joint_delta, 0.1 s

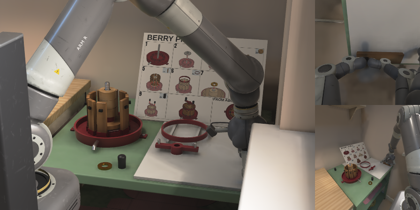R joints 39 31 -17 104 -1 45 -73, 405 -465 27, 6 -14 -99, 100 2 5, 1, tips 0 -14 158, 30 114 165, 0 10 160, -30 113 166. Torso joints 624. Base. Camera -818 -510 683, 91 22 -36, 24 -97 1

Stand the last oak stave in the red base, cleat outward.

R491488498516498494509499t500503498i500495504m500497498r500493504 B500500500
